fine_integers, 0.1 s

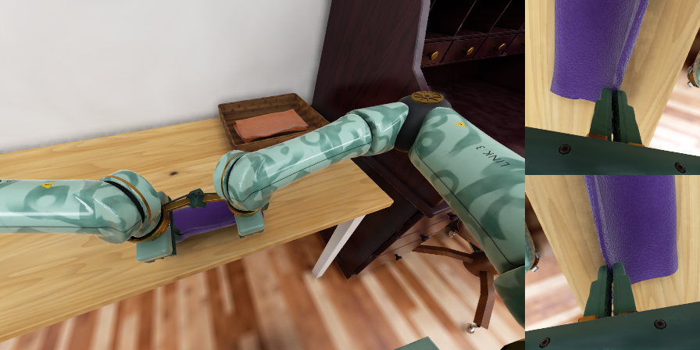R 450 -36 840, 29 4 -96, 96 6 29, 4. L 445 123 841, 29 1 -96, -95 -6 -29, 4. Base. Head -14 46. Camera 206 -20 1239, 68 -17 -72, -25 -97 0
45036,-3607,83994,20068,21429,3319,449,44538,12307,84144,-21182,20023,-3110,430,0,0,0,-2499,7988

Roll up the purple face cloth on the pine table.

44986,-3667,84949,20100,21476,3146,392,44511,12374,84900,-21215,20062,-2999,0,-17,-4,-1,-2476,7988
